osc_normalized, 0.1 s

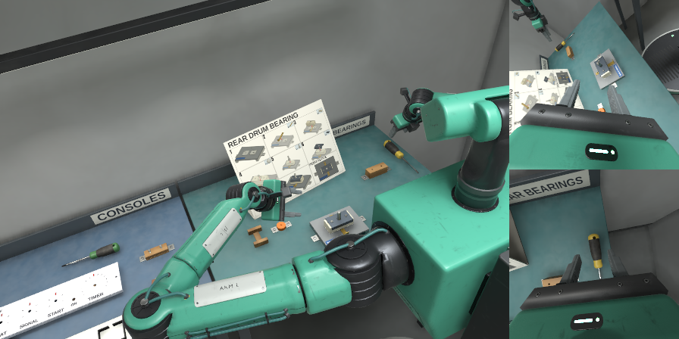R 676 -352 115, 45 -3 -89, -2 -100 2, 52. L 431 204 228, 13 -76 -63, -65 41 -64, 55. Base. Camera -304 523 1074, 73 -21 -66, -37 -92 -12

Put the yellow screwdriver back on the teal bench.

done
